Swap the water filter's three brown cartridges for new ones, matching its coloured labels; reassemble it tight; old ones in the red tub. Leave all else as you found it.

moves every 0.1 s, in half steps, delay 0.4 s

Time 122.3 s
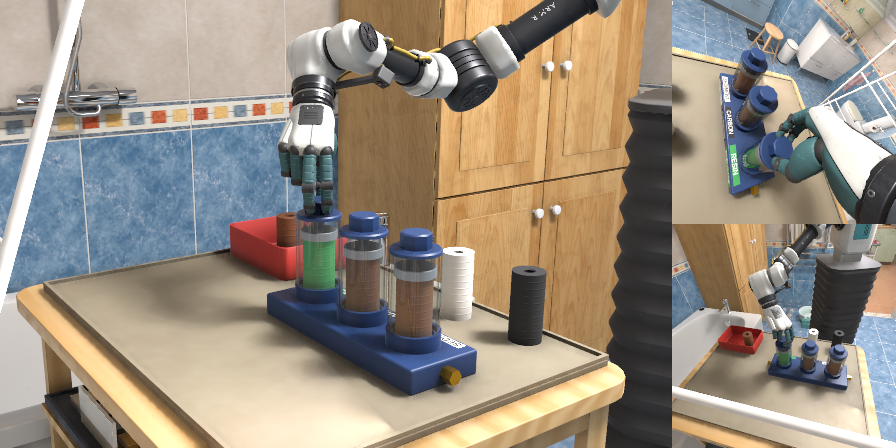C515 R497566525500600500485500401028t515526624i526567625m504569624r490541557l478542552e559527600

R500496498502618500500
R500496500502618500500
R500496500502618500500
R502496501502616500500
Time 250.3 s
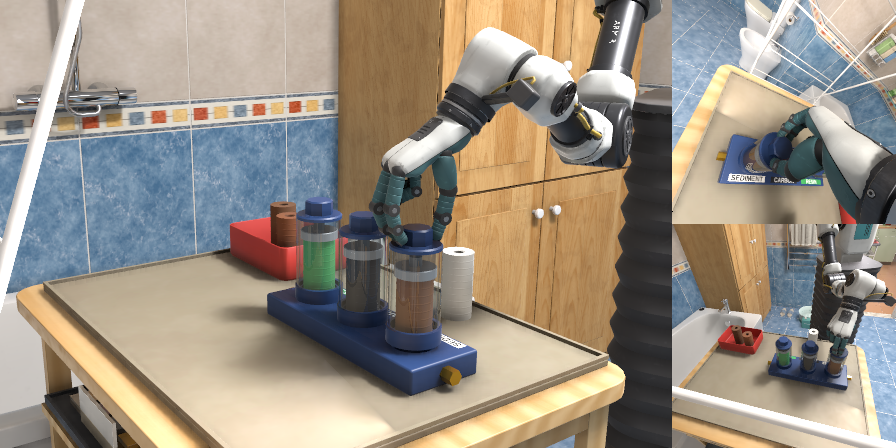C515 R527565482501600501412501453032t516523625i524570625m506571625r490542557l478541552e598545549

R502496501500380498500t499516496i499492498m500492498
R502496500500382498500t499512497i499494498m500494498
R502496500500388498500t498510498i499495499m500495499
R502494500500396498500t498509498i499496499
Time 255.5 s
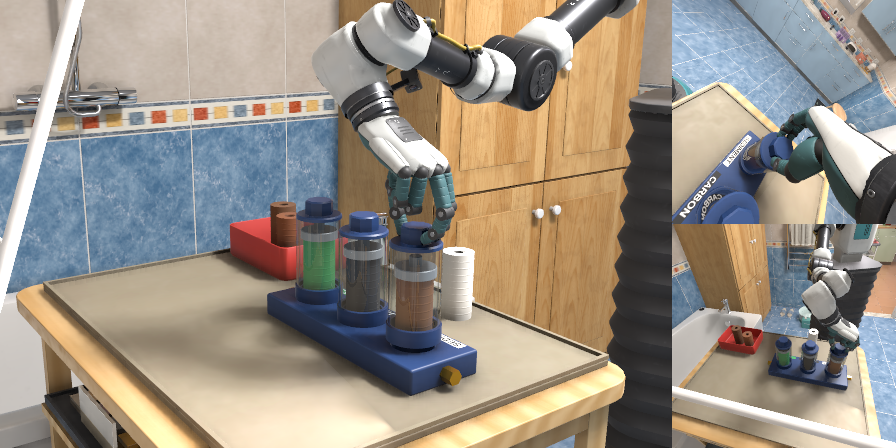C515 R527564482500600500574500433029t516525624i524569625m506570625r490543556l478541551e569522546

Rt497506499i499497500m500498500
R502496500498504500500t500503500i500499500m500499500
R502496500498508500500t501500500i500501500m500501500
R501496498500526500500t501498500i500503500m500503500
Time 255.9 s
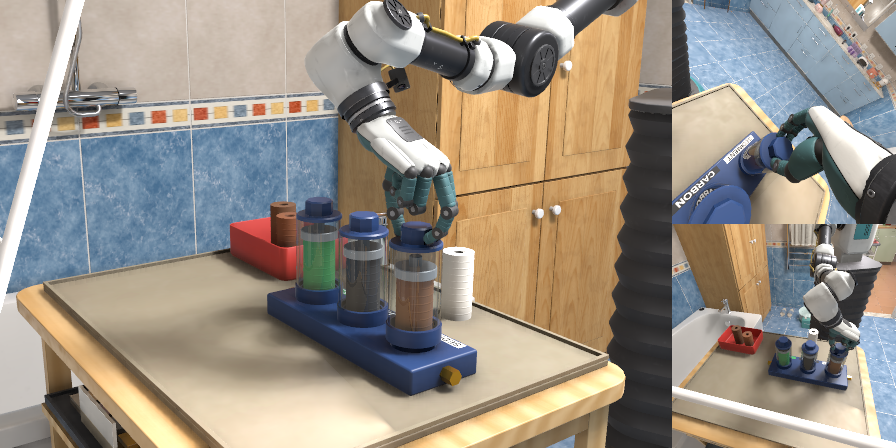C515 R527564482500600501579500439031t515523624i525569625m507570625r490543556l478542550e568516542

R501496498500546500500t500496500i500505500m500505500
R502496500500570500500t500492500i499509500m500508500r500500503l501498502
R505496503500588500500i499507500m500505500r500500504l501498506
R505496503500602500500t500496500i499504500r501496505l500498504
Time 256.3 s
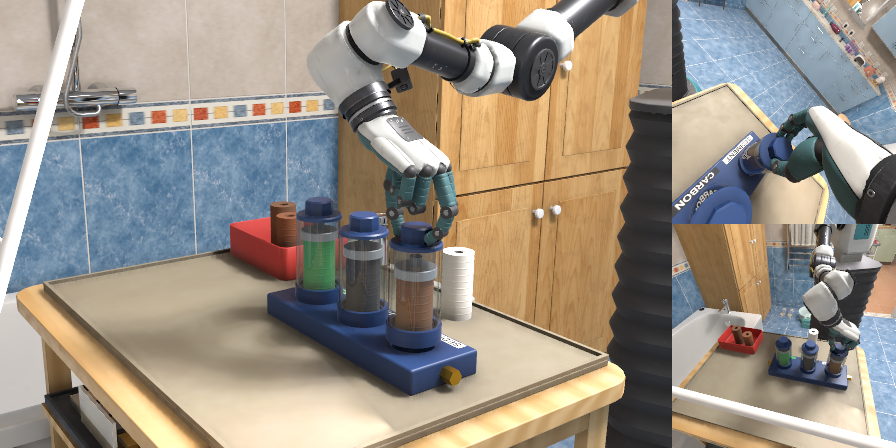C515 R527564482500600500574500433035t516521625i525571626m507572626r490543556l478542550e568519544

R504496501500610500500t499500500r500498505l500499505
R506496499498614500500r500500503l501499504
R505496497498618500500t500501500r500501504l501499504
R504496499500620500500r500500502
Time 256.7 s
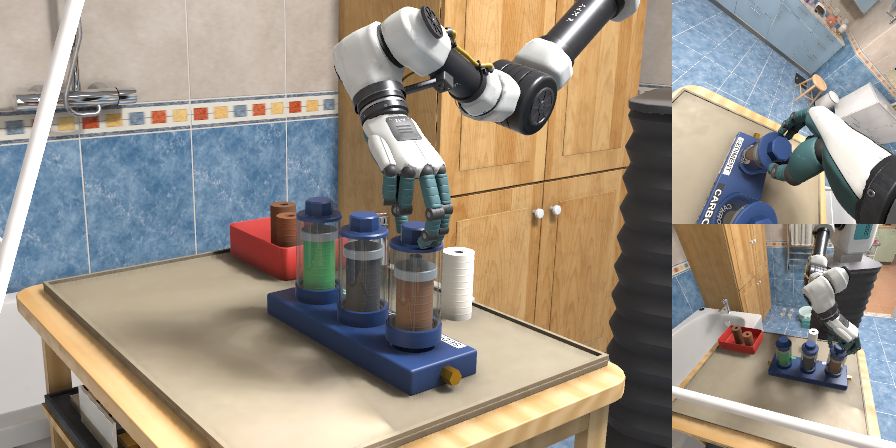C515 R527564482500600501526501404049t515514625i524579626m507578626r490542560l478540555e574535557

R502496500502618500500r500500502
R502498500502620501500r500499501
R504498499502618501500
R504496499502620501500
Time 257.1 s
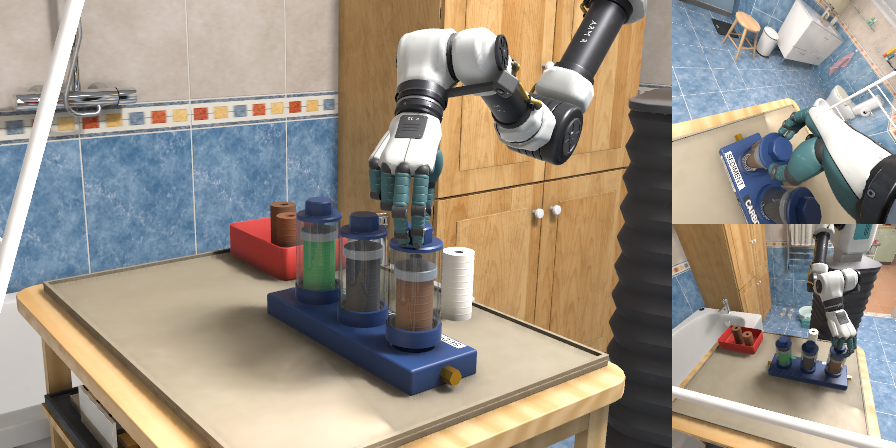C515 R527564482501600500458500409048t515515625i524579626m507578626r490541564l479539559e584544559

R504496499502620501500
R504496499502618501500t500511500i500489500m500489500
R504496499502616500500t501514498i500493499m499493498r500500499l500500499
R502496500502604500500t500505500i500494500m500494500r500500501l500501500
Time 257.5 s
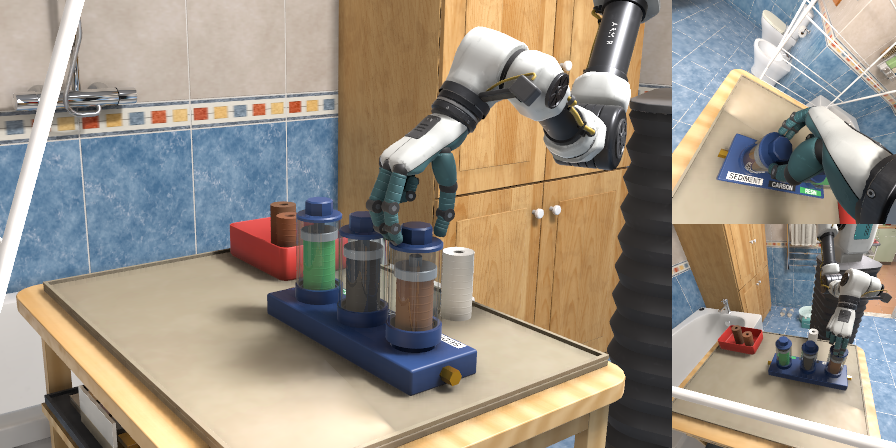C515 R527564482501600499405500469048t515515625i524579626m507578626r490540566l479539559e598545548

R502494501502580500500t500506499i500496499m500496499
R503494503500552500500t502525492i498485496m500485495r500501498l500500499
R505494503500522500500t504540483i497478493m499478491r500500497l501500497
R505494503500492500500i497480494
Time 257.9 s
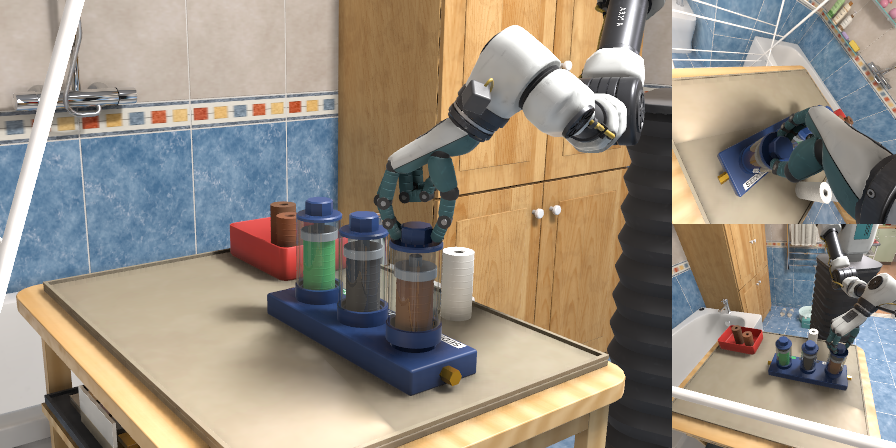C515 R527564482500600499412501548033t515523624i524571625m506572625r490540565l479539559e599534534

R505492503500464500500t505541481i497479493m498478491r500500497l501501497
R505492503500436500500t504542480i497478492m499477490r500500497
R504494501500408500500t503540482i498478493m499478491l500500498
R502492501500388500500t500534486i499481495m500482493r500500497l500500498
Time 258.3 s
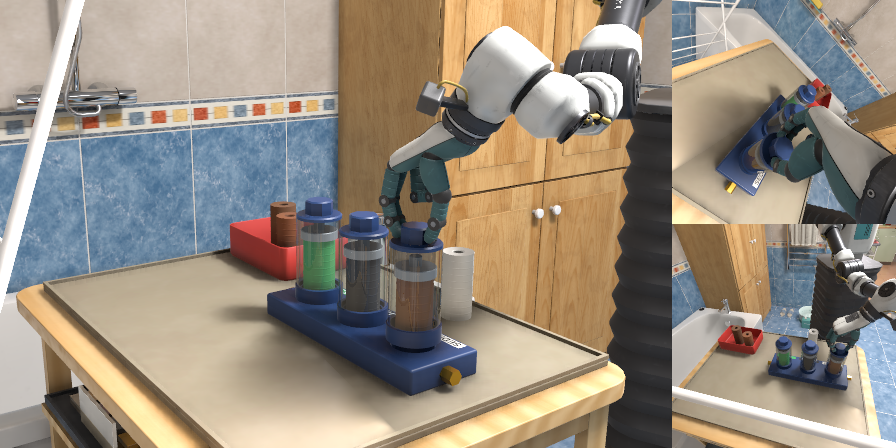C515 R527564482500600500430500572029t516525624i524569625m507570625r490540564l479539557e594524527

R502492501499382502500t498527490i499486496m500486495l500500498
R502492501499380502500t496519494i498490498m501490497r500501497l500501498
R502492501499378502500t495511497i499494499m501494498r500501497l500501498
R500492502499380502500t495507498i499496499m500496498l500501498
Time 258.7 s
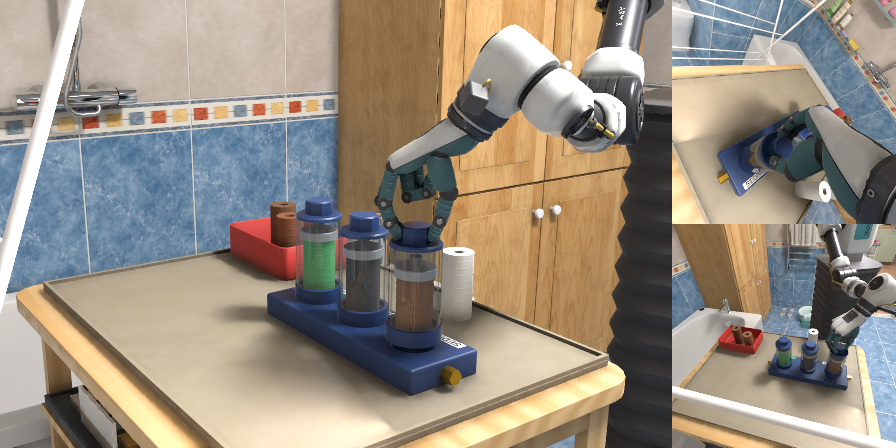C515 R527564482501600500405501531028t518526624i524569625m505570625r490540561l479540555e599534533

R500492502498380500500t496506498i499497499r499501498
R502492501500382500500t497511497i499495499m500494498l500501499
R502492501498380500500t499521494i499491498m500490497r499502500l500500501
R500492500498380500500t501535487i498483495m500482494r500501501
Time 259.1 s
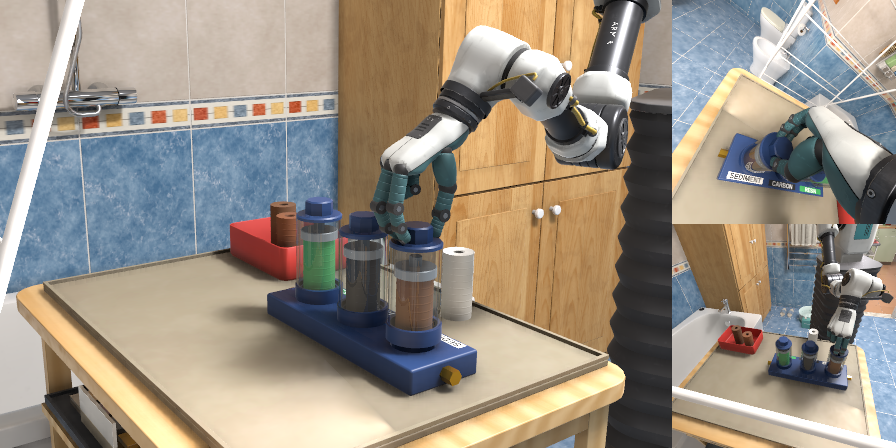C515 R527564482501600500413501451030t516524624i524569625m506570625r490541557l478541552e599545547

R500492500498380500500t505546477i497477491m499476489
R502492500498386499500t505544479i497479492m499476490l501500500
R504492499498396499500t505543481i497479493r500501499l500500499
R504492499498406499500t505538484i497481494m499478492
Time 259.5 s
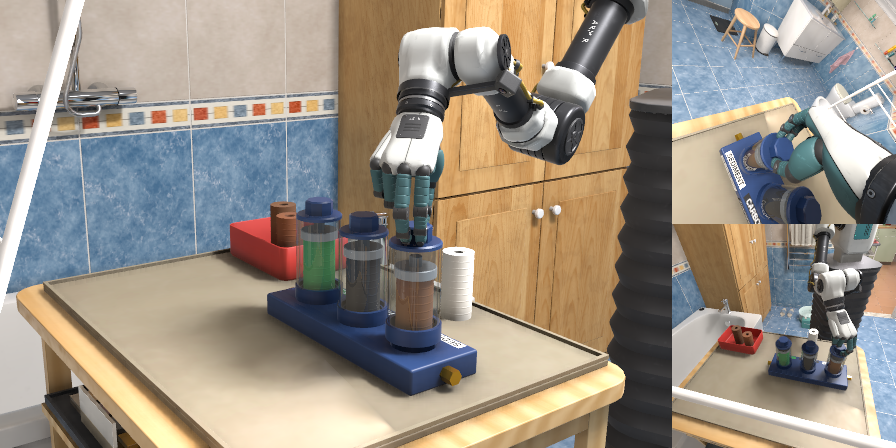C515 R527564482500600501486501401029t514525624i524568625m506570625r490542557l478541552e580541559

R504492501498420500500t504531489i498485496m499482494
R504494501498434500500t503524492i498489497m500486495r500500499l500501499
R504492501500458500500t502516496i499493499m501490497
R504488501500480500500t501512498i498495499m500492498
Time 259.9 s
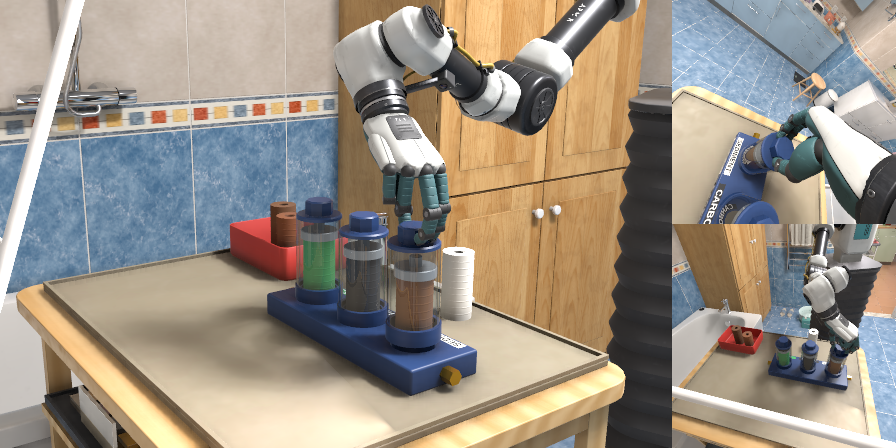C515 R527564482500600501549501413028t513525624i524567625m507570625r490543557l478541552e572531554

R503486503t501507499i499497499m500494498
R503488503t501504500i499499500m500496499r500500501l501499501
R502490501t501505499r500499502l501499502
Rt501509498i499498499m500495498r500499503l501499503
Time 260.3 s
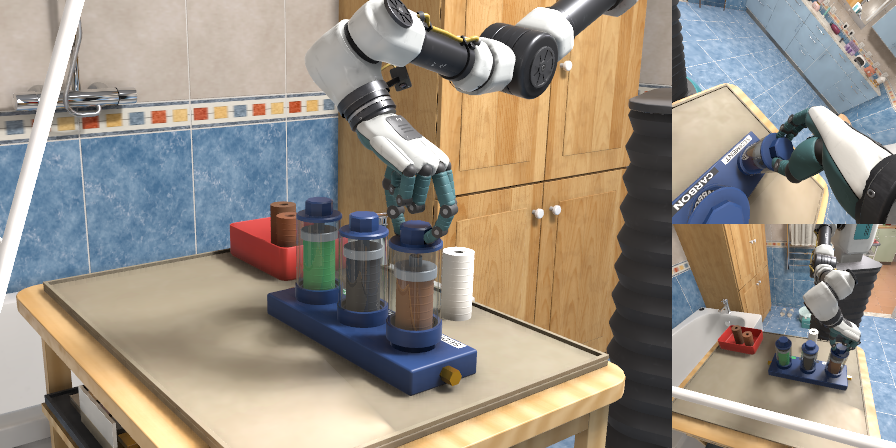C515 R527563482500600500579500438030t514524624i524568625m507571626r490543556l478542550e568517543

R504494501t501511498i499496499m500493498r500500501l501500501
Rt501512498i499495499r500500499
Rt501517496i499493498m500490497l500500499
R503490503500502500500t501519495i499491498m500489496r500500498
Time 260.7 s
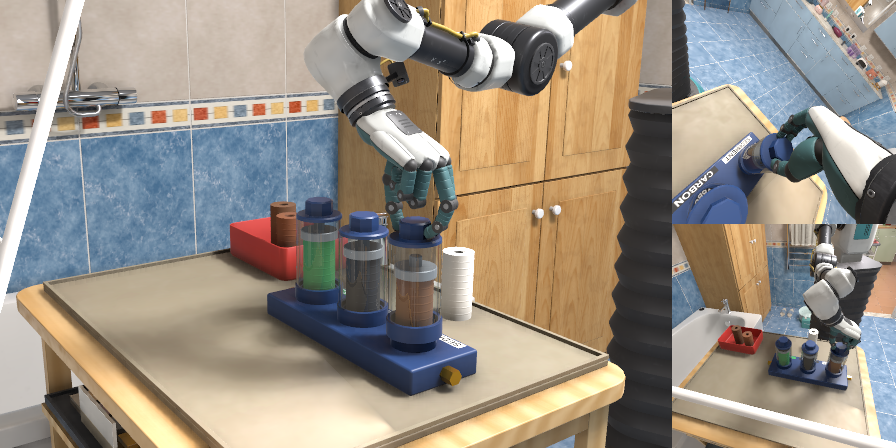C515 R527562482500600500579500439032t514523625i524568626m507570626r490542557l478541552e567516542

R503478505500506500500t501517496i499493498m500490497l500500499
R504458507500512500500t501516496r500501499
R505432505500520500500l500501499
R505414503500528500500t501517495
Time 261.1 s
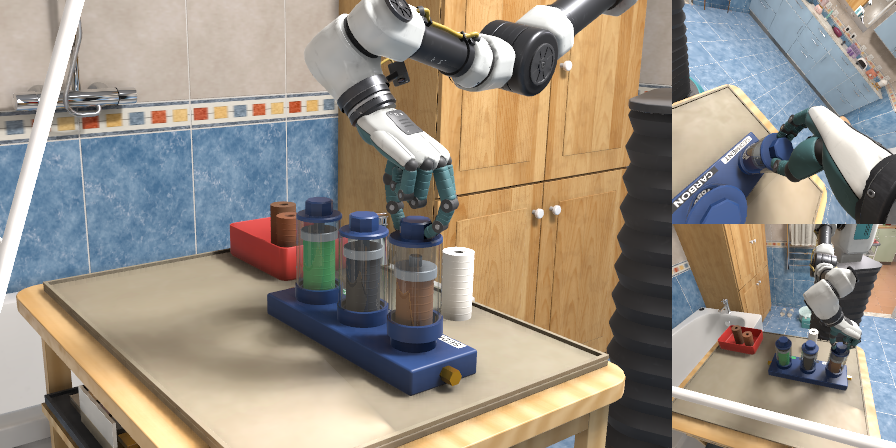C515 R527562482500600500579500439030t515524625i524568625m507570626r490542557l478541552e568516542

R504404501500534500500t502518495i499492498m499489496
R504406501500534500500t502519495
R508418498500530500500t502521495i499491498m499488496
R516434496500526500500t502522494i498490498
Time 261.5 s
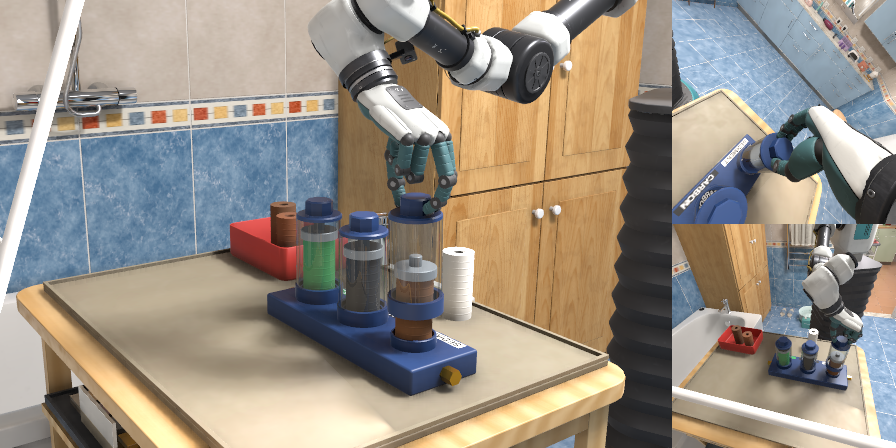C515 R527551483500600500571500429030t515524624i524568625m507570626r490543556l478542551e567519546

R537456499500526500500
R563474503500528500500t501520495i498491498
R586494507500532500500t501517496i499492498m500490497
R599510508500536500500t500515496i499493498m501491497
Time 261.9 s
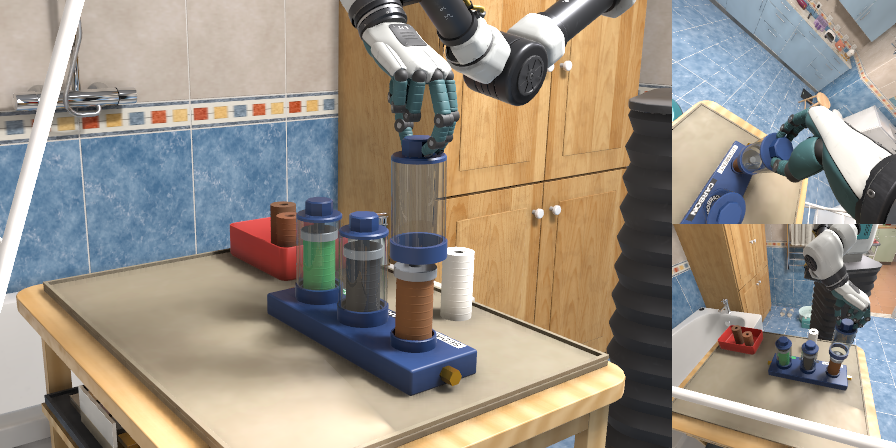C515 R527536482500600500556500417029t515524624i524568625m506570626r490543556l478542551e566520548

R597530508500538500500t500513497i499495498m501492497
R588548506500538500500t500512497
R569570505500540500500t500513497i499495499
R549584504500538500500t501518495i499492498m499490496
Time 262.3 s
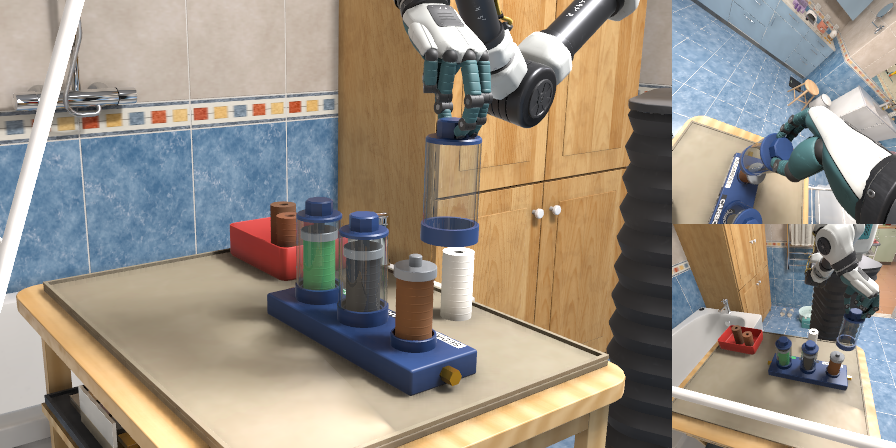C515 R543533483500600500534500406030t515524624i524568626m506570626r490543556l478542551e574532552

R528592503500538500500t502525492i499489497m499487495
R513594503500538500500t502526492
R506592500502536500500t502526492i498489497m500486495
R504584501500528500500
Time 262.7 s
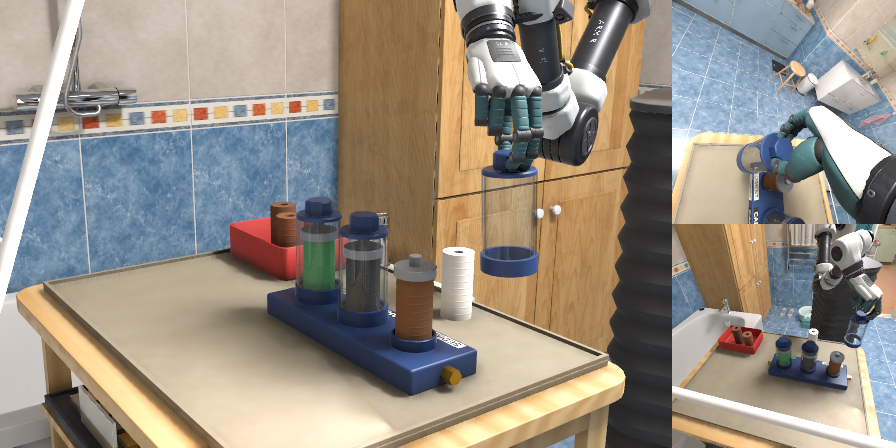C515 R556544484500600500510500401030t515523624i523568625m507570625r490543556l478542551e588544554

R504566499500516502500t502524493
R502552501t501516496i499493498m500491497
R502534500t500504499i500498499m500498499
R502520500t500499500i500502500m500502500
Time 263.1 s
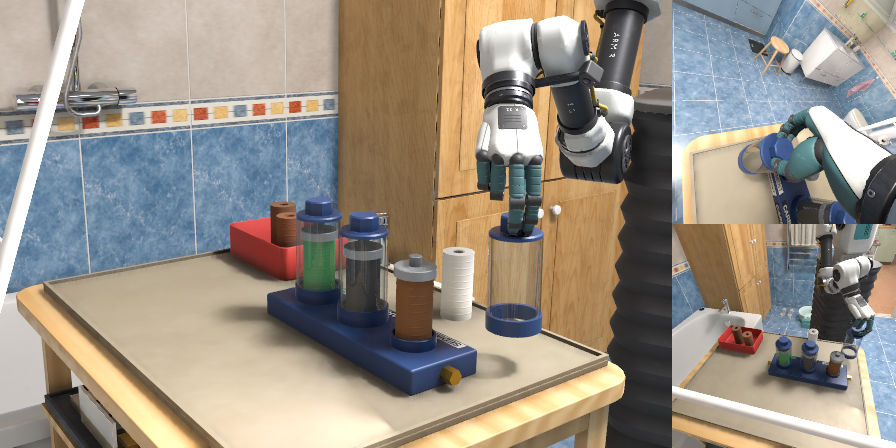C515 R558564484501600500485500401029t515524624i524567625m506570625r490543556l478542551e605553559

Rt500497500i500504500m500504500
Rt500494500i500507500m500506500r500499501l500500501
R502498501500500500500t500494500i500507500m500505500r500498504l501498503
Rt500497500m500502500r500499503l501497504
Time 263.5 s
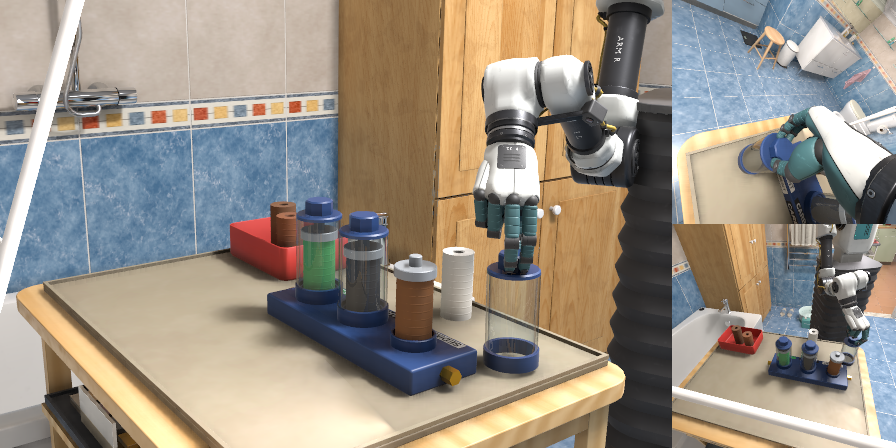C515 R558574484500600500480500402032t515523624i524568625m506571625r490543556l478542551e610555562

Rr500498506l500499503
Ri500500501r500499504l500500502
R502492501t500492500i500508500m500508500l500500502
R502480501t500490500i500510500m500510500r500500502
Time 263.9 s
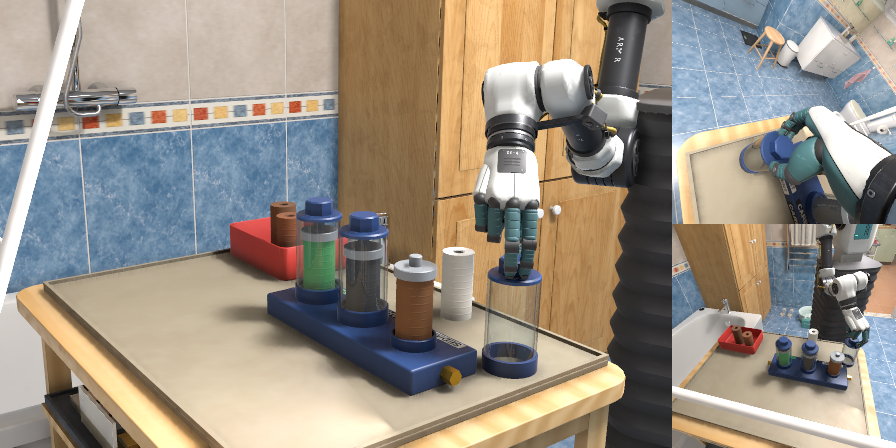C515 R558575484500600500480500402043t515517624i524576625m506576625r490542558l478541553e610555563

R502468500i500508500r500500502l500500502
R498456499r500500502
R485454498r500500502l501500502
R460460498
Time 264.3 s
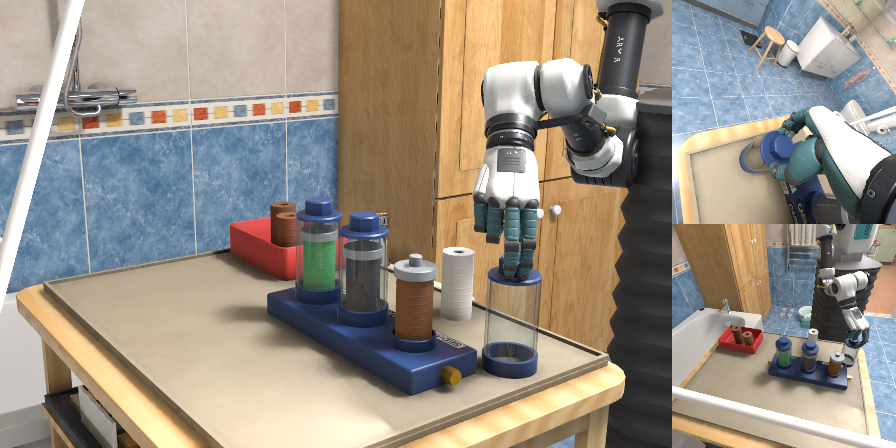C515 R558574485500600500480500402051t515514624i524580626m506580626r490540563l478540556e610555563

R437476495
R414488495l500500501
R406498495
R408504495l500499501
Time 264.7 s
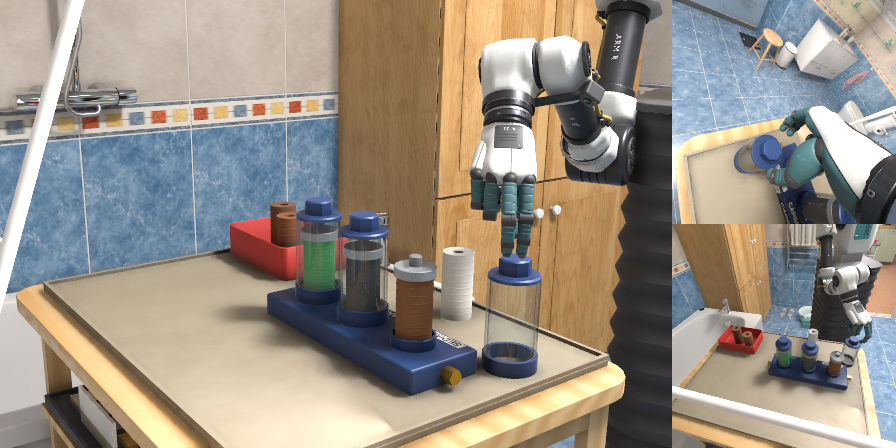C515 R555566484500600500480500402063t515508624i524586626m506586625r490540565l479540558e604553560

R420504495
R445502495
R467500498
hold
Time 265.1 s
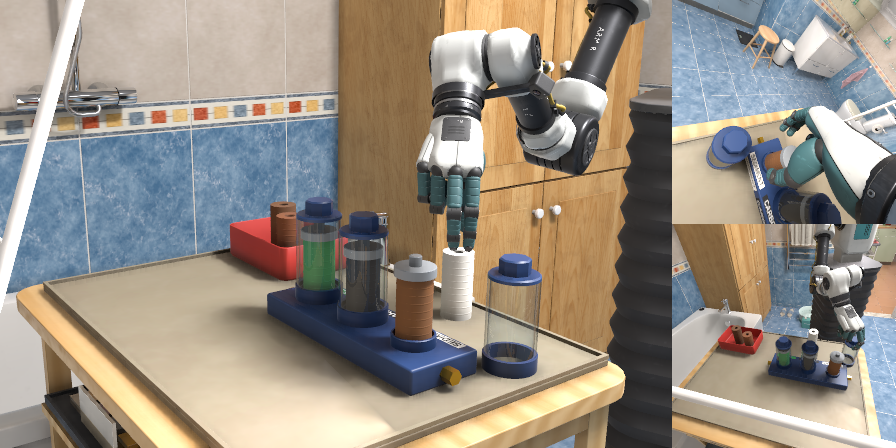C515 R536565483501600501480501402063t515507624i524586626m506586625r490540566l479539559e588547561

R498496500
hold
hold
R500510498
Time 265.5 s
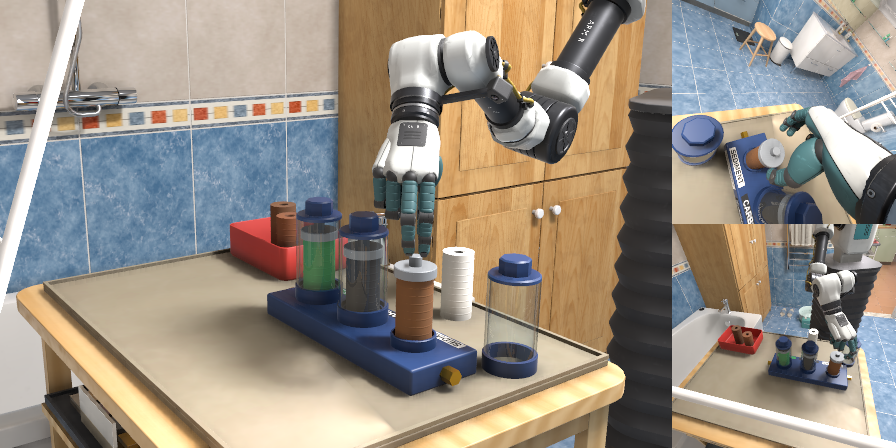C515 R527566482500600500480501402063t515507624i524586626m506586625r490540566l479539560e582543560

R499522496
R500534498
R502536500t500506500i500496500m500495500
R504530501
R504520501i500496500m500495500
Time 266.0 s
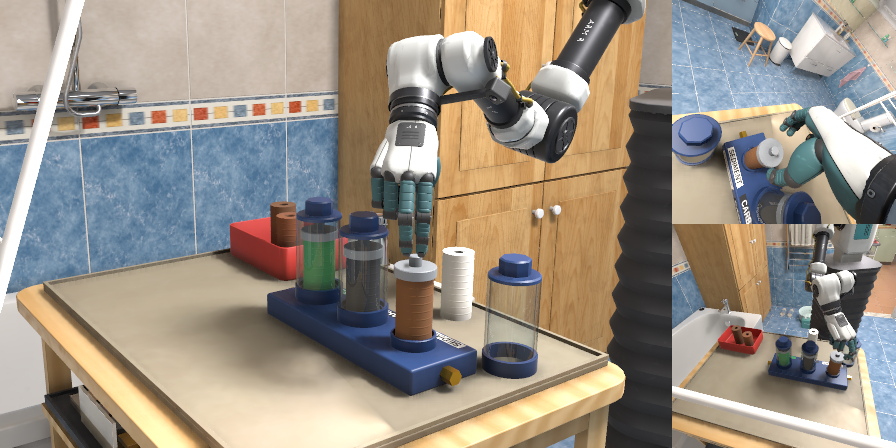C515 R527567482500600500480500402063t515507624i524586626m506586625r490540566l479539559e582543560

R502510501t500504500i500495500m500495500
Rt500504500i500495500m500495500
Rt500499500i500495500m500495500
Ri500495500m500495500
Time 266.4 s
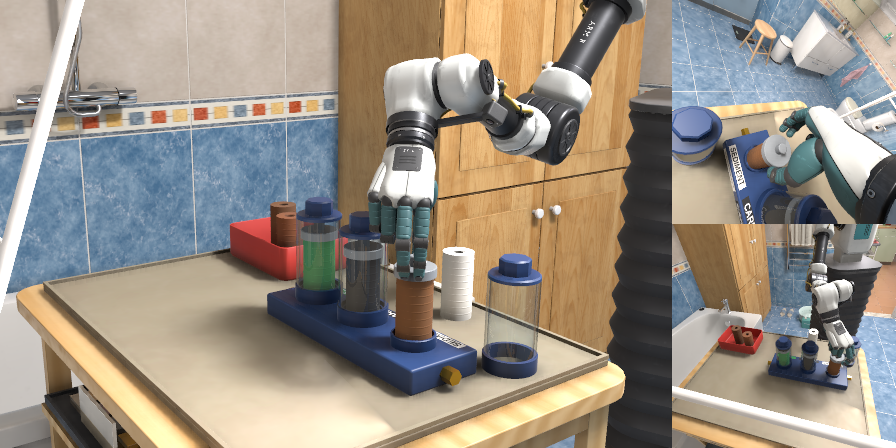C515 R527575482500600500480500402055t515512624i524583626m506582625r490540566l479539559e584544561

Rt500501500i500499500m500499500
R504496501t501517498i499493499m500493498r500500499l500501499
R505492503t502532493i499487497m500487496r500500497l501500497
R502486501t503540489i498482496m499482494
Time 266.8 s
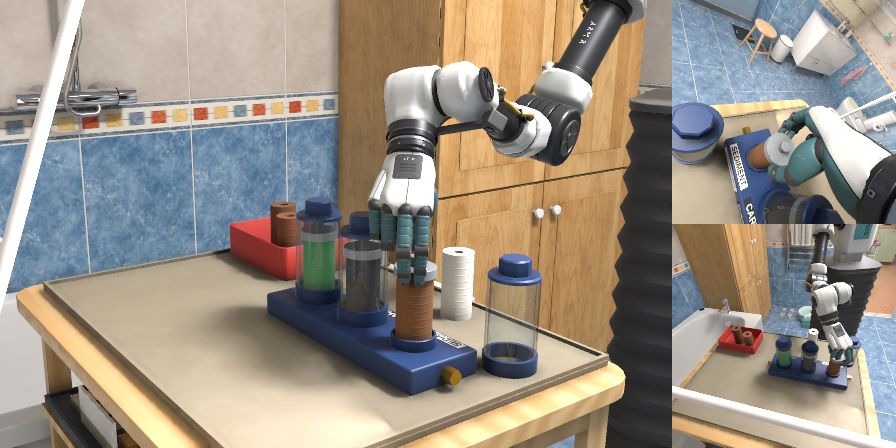C515 R526576482500600500480500402050t515512624i524577626m506576626r490540566l479539559e584544561

R502478500t503538489i498481496r500500497l501500497
R502468500t503539488i498479495m499479493r500500497l501500497
R502460500
R502464501r500500497l500500498
R504482501
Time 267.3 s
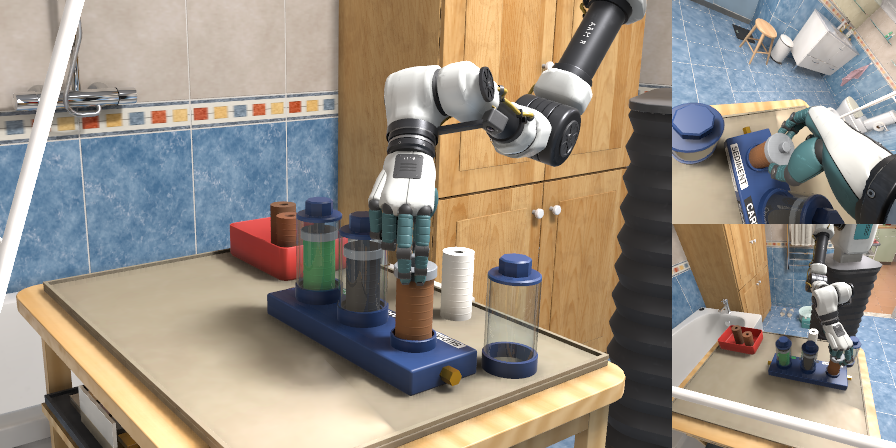C515 R527576482500600500480501402045t515516624i524576625m506576626r490540563l479539557e584545561

Rr499501497l500501498
hold
hold
R515494500r500501498l500501499
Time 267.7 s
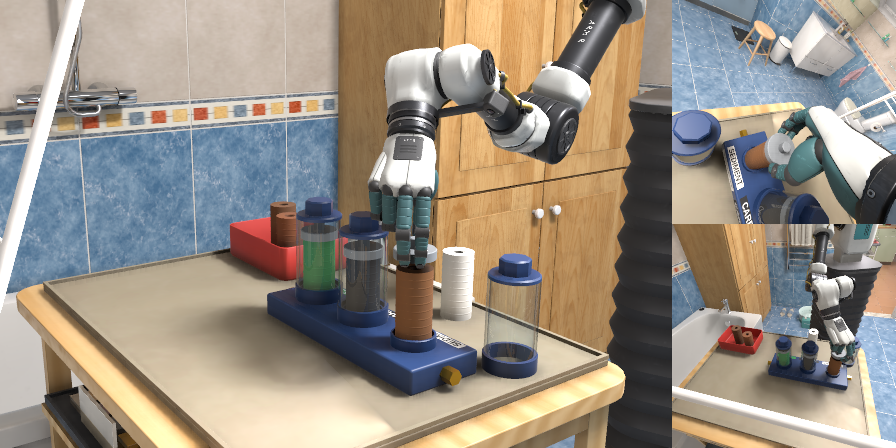C515 R527570482500600500480500402045t515516624i524576625m506576625r491540560l479539554e583543560

R532490502
R555486505
R574484506r500502499l500501499
R590482504
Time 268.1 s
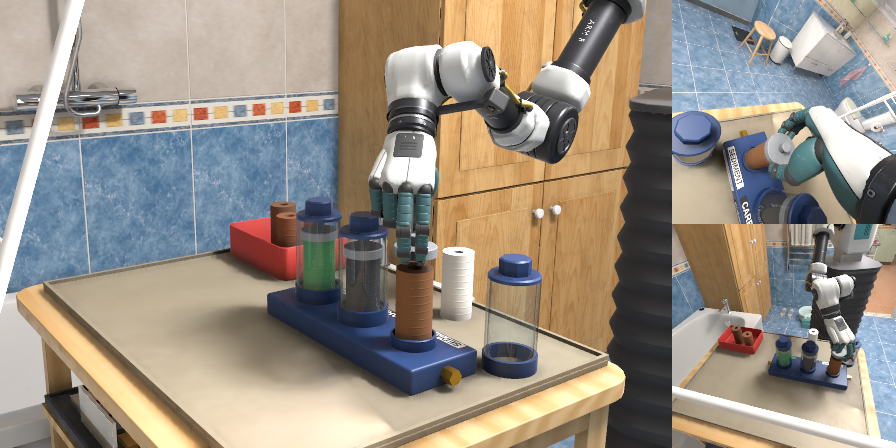C515 R527570482500600500480500402045t515516624i524576625m506576625r490541558l479540552e583543560

R596484504
R592492505
R582504506
R557518504
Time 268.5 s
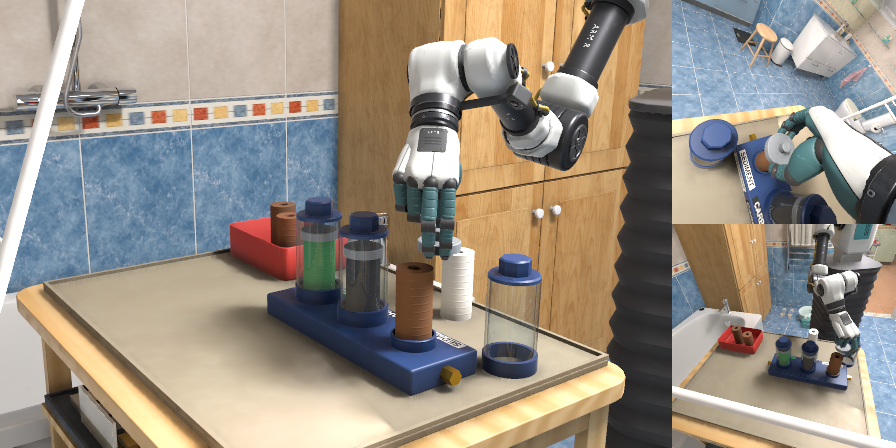C515 R538567483500600500480500402045t515516624i524576625m506576625r490542556l478541551e592549561

R530528503t502530493i498485497m500485496
R513528501t500510499i499495499m500495499
R504522501t500499500i500501500m500501500
R502510500t500497500i500503500m500503500
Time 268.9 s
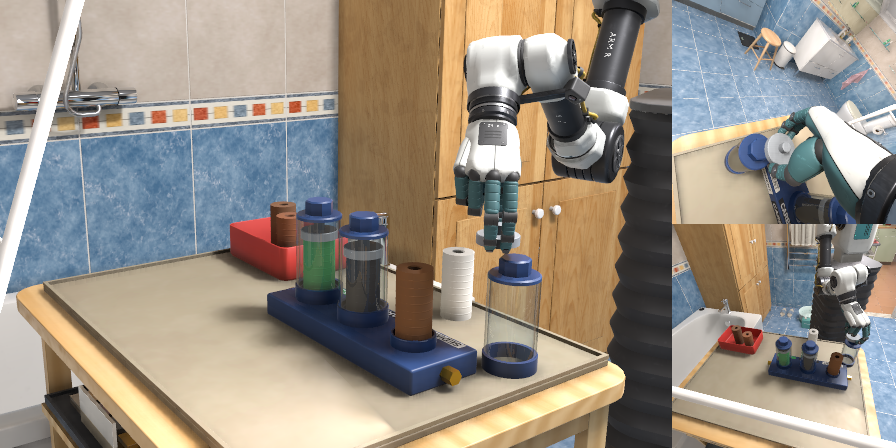C515 R554567483500600500480500402045t515516624i524576625m506576625r490543556l478542551e604553560

R502502500t500496500i500505500m500505500
Rt500495500i500507500m500507500r500498504l500498504
Rt500497500i500504500m500504500r500499504l500499503
Rt500499500i500501500m500501500r500498507l501498506
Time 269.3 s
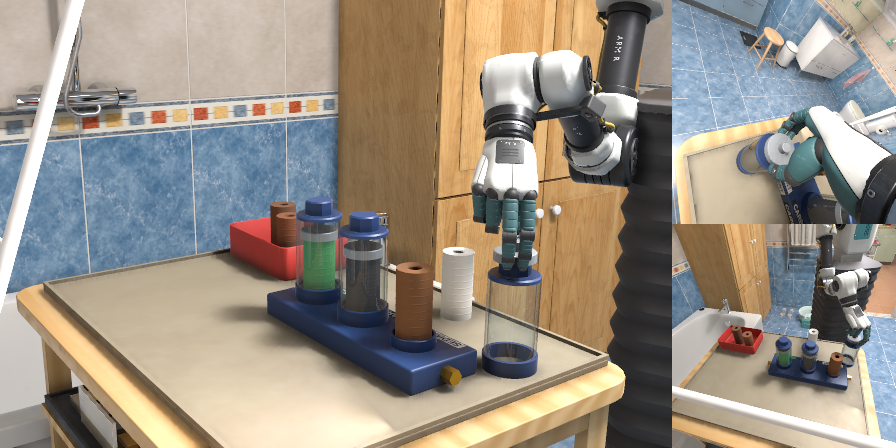C515 R557573484500600500480500402048t515514625i524577625m506577626r490543556l478542551e609555562

R502488500t500498500i500502500m500502500
R502474500t500499500r500500504l500500503
R500456500500498500500t500501500i500501500m501501500r500500502l500500502
R498446500500496500500r500500502l500500502
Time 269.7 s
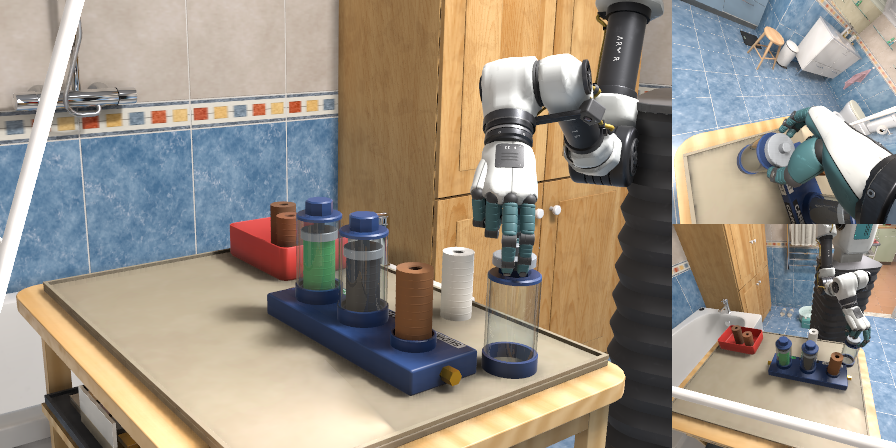C515 R557573484500600500480500402059t515509625i524583625m506583626r490542559l478540554e609555562

R482446501500492500500
R458460498500488500500r500499502
R427480498500482500500
R404498496500480500500
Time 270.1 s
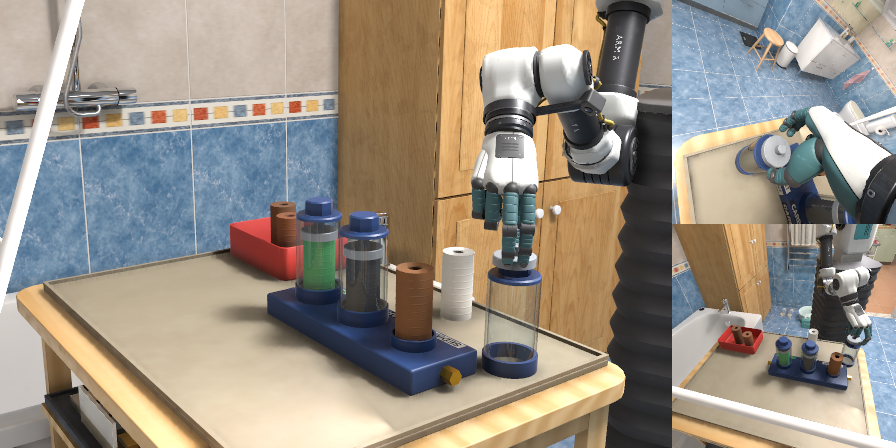C515 R557567484500600500481500402061t515509625i524585625m506585626r490541564l478540558e607553559

R398514497500480500500
R402528496500480500500
R427534498498482500500
R458534498498488500500
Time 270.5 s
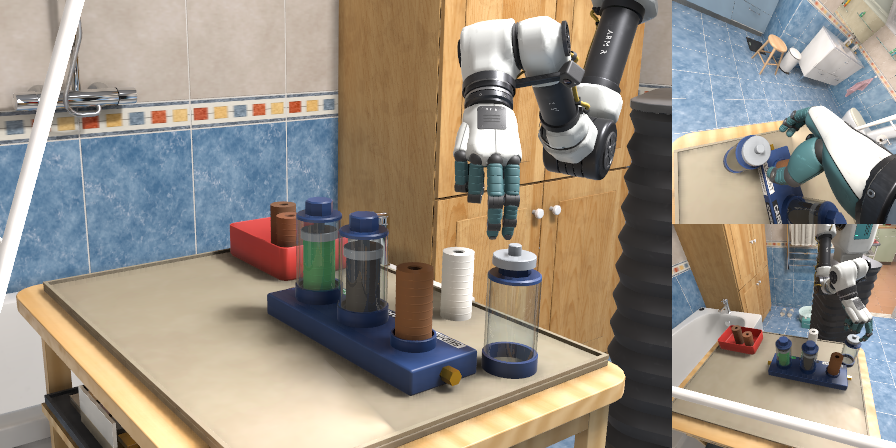C515 R549561483500600500489500401059t515510625i524584625m507584626r490540566l478539559e595550560

R485524500499494502500
R498510500
hold
R504498501500500500500
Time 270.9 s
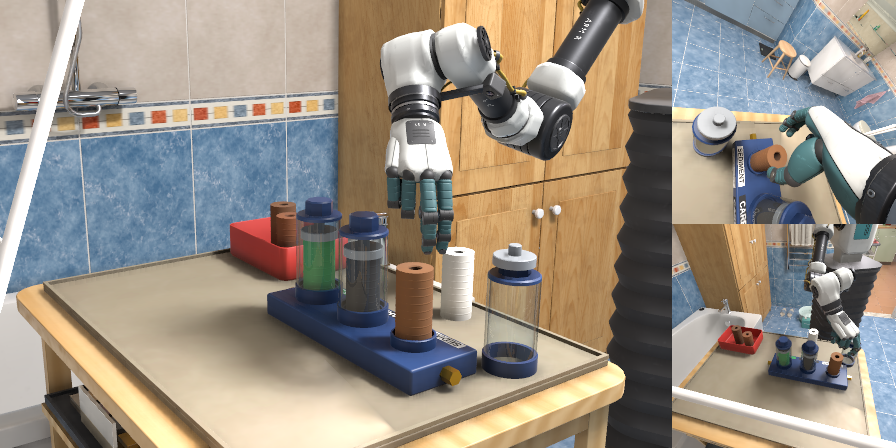C515 R529567482501600501503501400059t515510625i524584625m507584626r490540566l479539559e579541560

hold
R502500500
R500508498
R499522496t500504500i500495500m500495500
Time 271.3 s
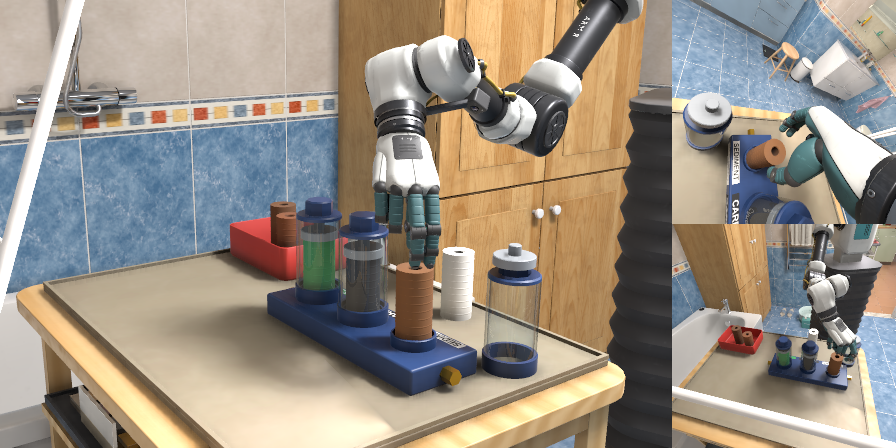C515 R527570482500600500505500400059t515510625i524584625m507584626r490540566l479539559e578540560

R501534498
R502540500t500504500i500495500m500495500
R502532501t500504500i500495500m500494500
R502522501t500504500i500495500m500494500
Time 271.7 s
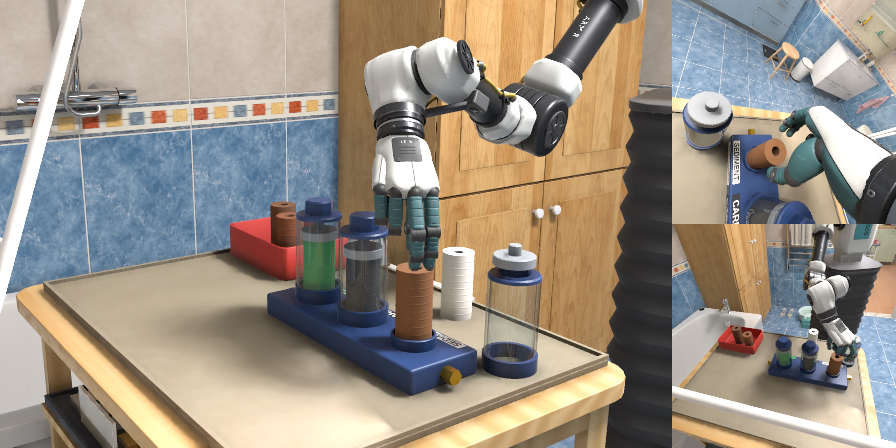C515 R527571482500600500506500400059t515510625i524584625m507584626r490540566l479539559e578540560

Rt500504500i500495500m500494500
Rt500504500i500494500m500494500
Rt500504500i500495500m500494500
Rt500500499i500494500m500499500
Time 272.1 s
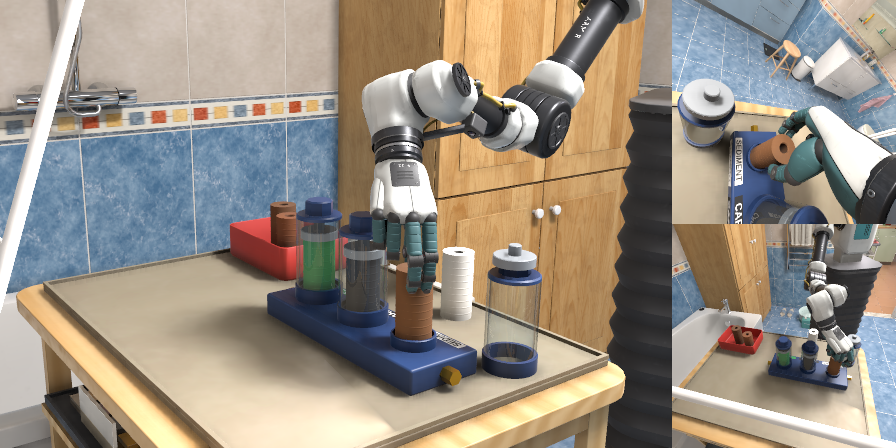C515 R526579482500600500505500400049t515514625i524578626m507578626r490540566l479539559e579541560

Rt500508498i499496499m500495498r500500499
R502490501t502525494i498489497m499488495r500500498l500500498
R502478501t503538488i498483495m499482493r500500497
R502462501500498500500t503532491i498485496m499484494r500500497l501501497
R502446500498496500500t503535488i498482494m500483493r500500497
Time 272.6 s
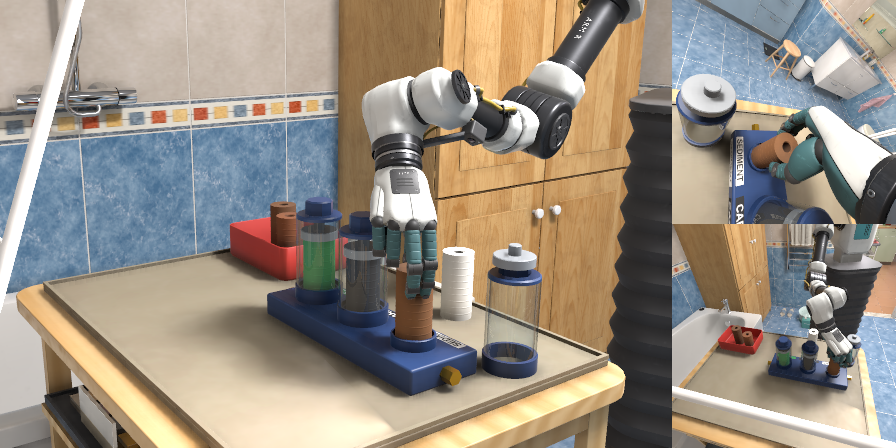C515 R526580482500600500505500400039t515517624i524571626m507572626r490540566l479539559e580541560

R504438499498492500500t504538486i497480494m500481492r500500497l501501498
R504434499500484500500t504540485i497479494m500480492r500500497l500500498
R504422501500476500500r500500497l500500498
R502420501500466500500i498479493r500500497l500500498
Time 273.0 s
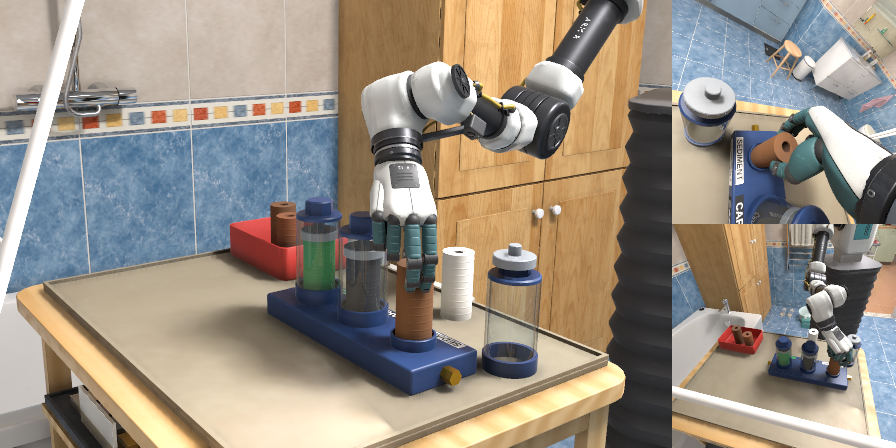C515 R526578482501600500506500400036t515520624i524571625m506571625r490540563l479540557e579541560

R501416504500462500500l500501498
R501414512502460500500
R504414530502460500500r499501498l500501498
R503426553500462500500
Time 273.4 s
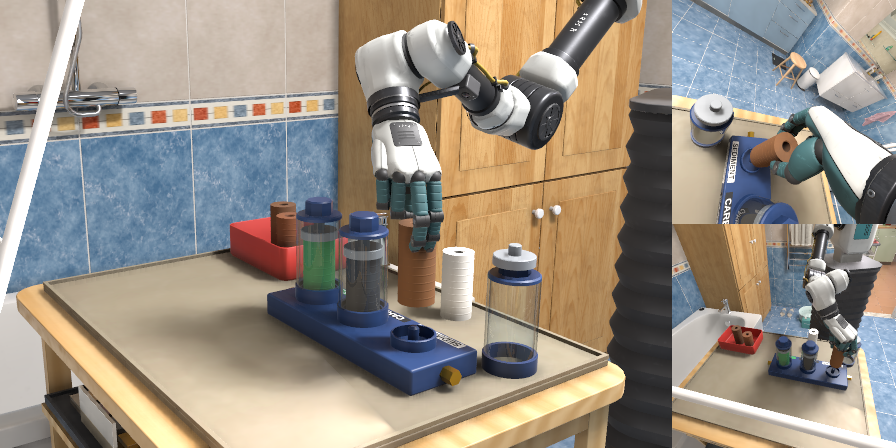C515 R527562482500600499522499403035t515521624i524571625m506571625r491540559l479540554e574535557

R503450578500464500500
R500476599500464500500t506540484r500502499
R502502613501464498500
R501516617501466498500
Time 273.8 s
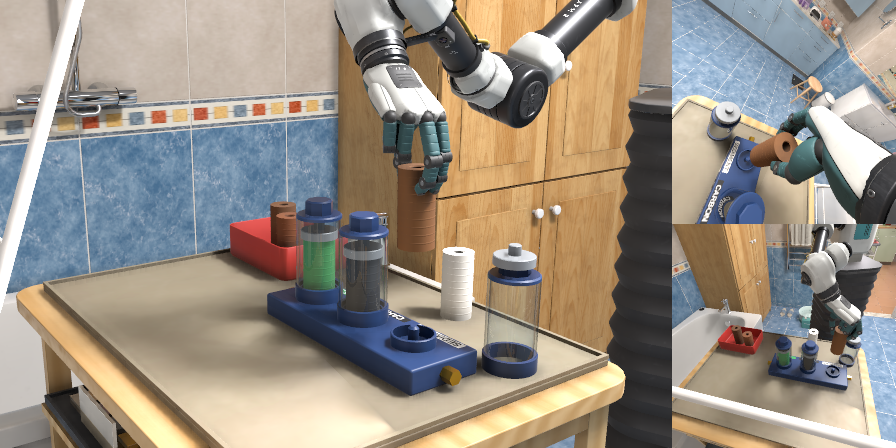C515 R526546487500600500548500412035t514521624i525570625m507571625r490540557l478542551e566527557

R501522617501470498500
R496524614500476500500
R492526615500480500500
R486524615500484500500
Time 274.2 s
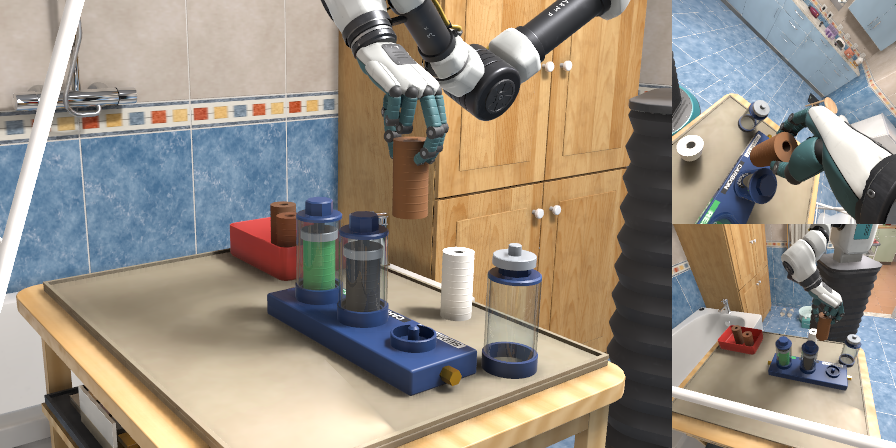C515 R526545508500600500568500427035t515521624i525571625m507571625r490542556l478542551e559527575

R479524613501490498500
R470522611
R463522606
R459522605500504500500
